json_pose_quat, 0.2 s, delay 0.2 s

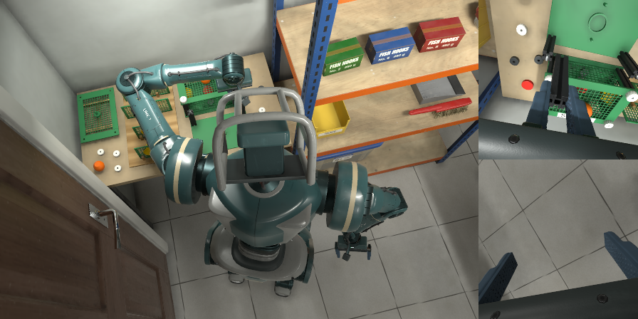R 56 -376 435, -29 -25 -92, -7 97 -24, 110. L 415 165 1016, 24 10 -97, -37 93 0, 19. Base. Camera -313 -57 2205, 37 12 -92, 19 -98 -5
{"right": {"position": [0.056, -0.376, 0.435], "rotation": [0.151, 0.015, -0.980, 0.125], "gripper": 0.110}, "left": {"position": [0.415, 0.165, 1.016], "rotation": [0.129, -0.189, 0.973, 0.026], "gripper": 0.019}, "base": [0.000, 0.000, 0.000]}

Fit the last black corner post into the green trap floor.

{"right": {"position": [0.056, -0.375, 0.435]}, "left": {"position": [0.337, 0.108, 1.016], "rotation": [0.126, -0.192, 0.973, 0.028], "gripper": 0.010}}
